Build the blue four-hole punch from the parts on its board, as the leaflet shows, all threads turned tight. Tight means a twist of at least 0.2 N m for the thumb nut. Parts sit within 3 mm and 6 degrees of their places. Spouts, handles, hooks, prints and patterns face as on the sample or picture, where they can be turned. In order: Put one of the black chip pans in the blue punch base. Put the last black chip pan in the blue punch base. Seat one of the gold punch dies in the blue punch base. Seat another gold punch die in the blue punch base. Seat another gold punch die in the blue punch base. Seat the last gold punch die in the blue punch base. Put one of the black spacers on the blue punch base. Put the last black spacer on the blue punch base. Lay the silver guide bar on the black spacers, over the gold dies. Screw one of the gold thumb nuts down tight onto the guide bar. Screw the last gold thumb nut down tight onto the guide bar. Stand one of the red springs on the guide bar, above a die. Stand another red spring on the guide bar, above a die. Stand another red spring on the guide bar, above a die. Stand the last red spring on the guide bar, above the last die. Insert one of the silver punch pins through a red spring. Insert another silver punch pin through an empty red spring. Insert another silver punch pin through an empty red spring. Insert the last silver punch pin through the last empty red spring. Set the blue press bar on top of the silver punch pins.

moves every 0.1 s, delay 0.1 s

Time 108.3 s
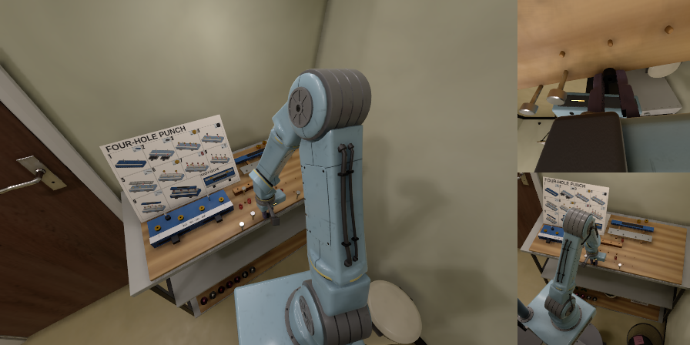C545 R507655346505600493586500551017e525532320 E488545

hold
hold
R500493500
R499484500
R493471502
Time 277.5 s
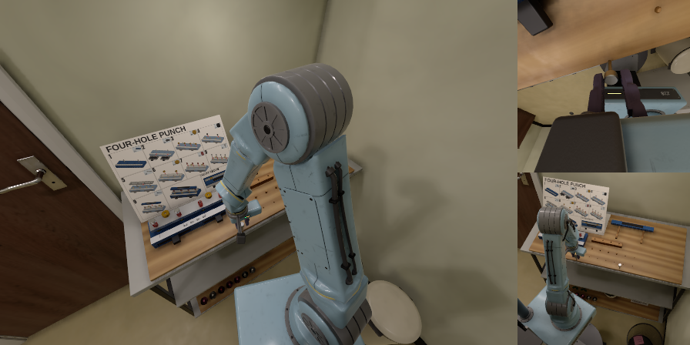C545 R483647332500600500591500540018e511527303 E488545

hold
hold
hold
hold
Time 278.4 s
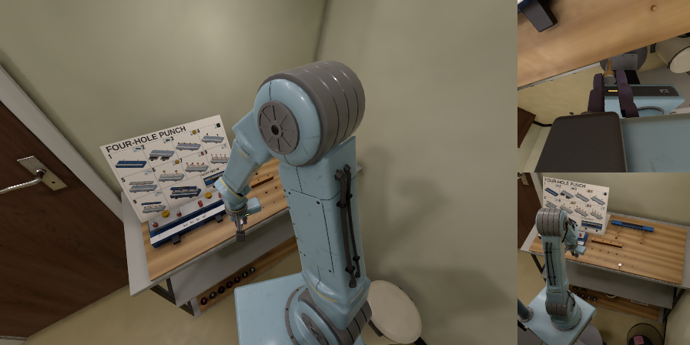C545 R482641332500600500591500540016e514524298 E488545

R475469512500497500500
R462479518500496500500
R455487521499496501500
R455489520499496501500
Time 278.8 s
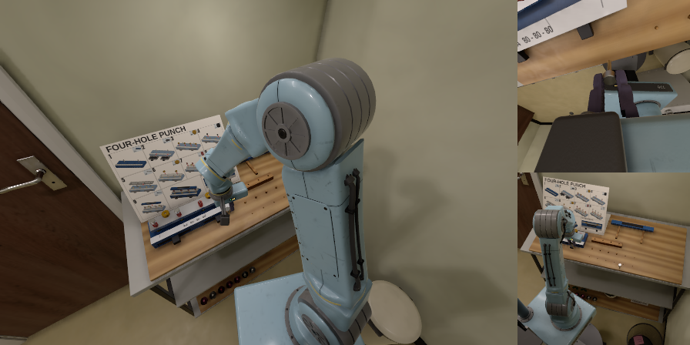C545 R467630339499600499589501545016e512525299 E488545

R456489520499496501500
R457490519500496501500
R465492516500497501500
R472493513500497501500
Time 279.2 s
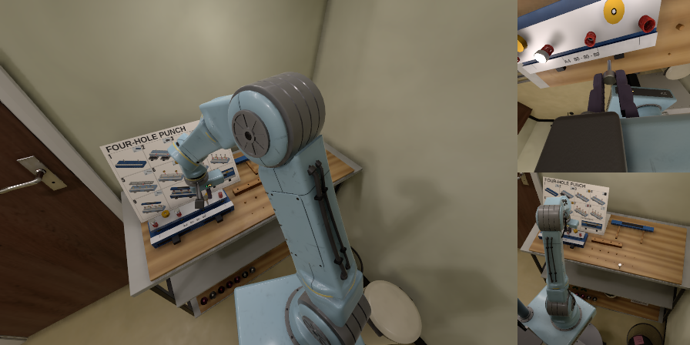C545 R451626347499600499587502550016e505529305 E488545

R482497509
R490501504
R496502501500499500500
hold
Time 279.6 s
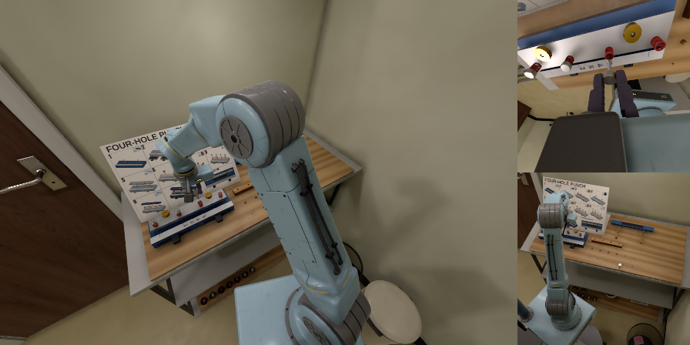C545 R444625350498600498586502552016e500533308 E488545

hold
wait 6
R500504500
R500509500500500501500
R500513500
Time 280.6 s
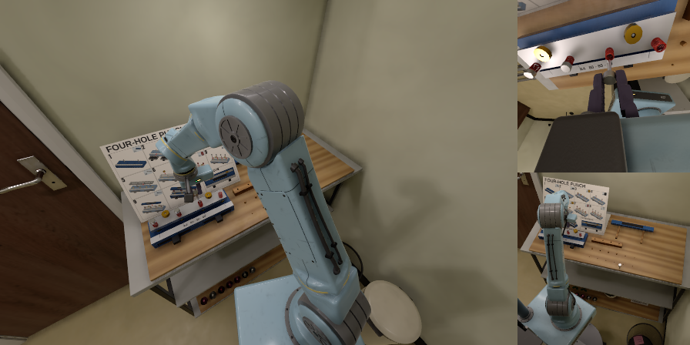C545 R444626350498600498585503552016e499533309 E488545

R501514500
R500512500
R500510500
R500508500
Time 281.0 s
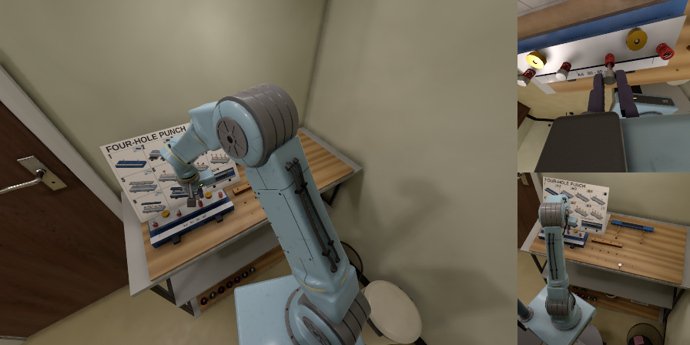C545 R444632350497600498585503552016e498535311 E488545

R500505500
R500502500
R500501500
hold
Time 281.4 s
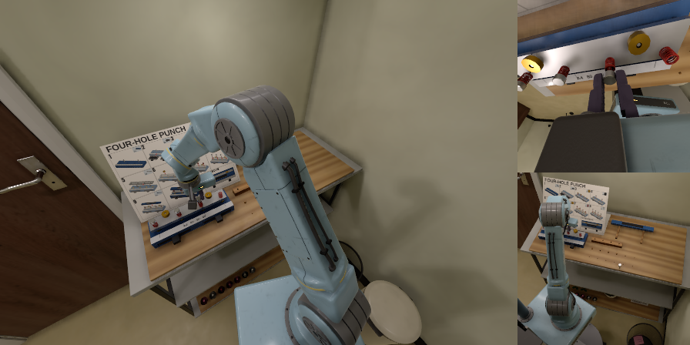C545 R444634350497600498585503552016e497536311 E488545

hold
R500504500
R500507500
R500507500
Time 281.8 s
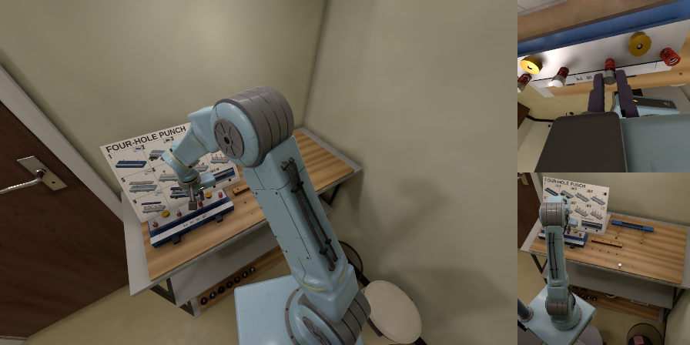C545 R444636350497600498585503552016e497536312 E488545

R500504500
R500502500
hold
hold
R500502500499500500510
